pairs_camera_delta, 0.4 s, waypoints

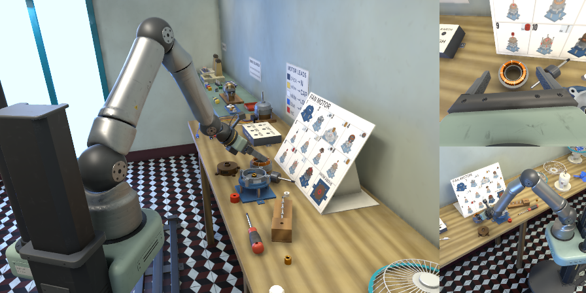R 133 25 1330, 74 44 50, 39 32 -86, 101. Base. Camera 610, -7 -92 -38

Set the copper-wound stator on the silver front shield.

position x=+22 y=+40 z=+26 | base forward=+0 left=+0 turn_left=+0.0
